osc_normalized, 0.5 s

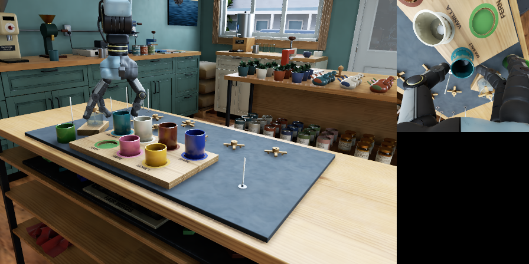R 625 110 108, -1 1 -100, -78 62 1, 61, tips 0 -43 176, 30 104 172, 0 41 178, -30 100 174. Camera -6 -642 365, 77 54 -32, 58 -81 3

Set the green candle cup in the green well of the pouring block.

[-0.229, 0.200, 0.231, 0.002, -0.004, -0.057, -0.05, 0.000, -0.023, 0.000, 0.000, 0.081, -0.060, 0.000, 0.032, 0.000, 0.000, 0.092, -0.065]
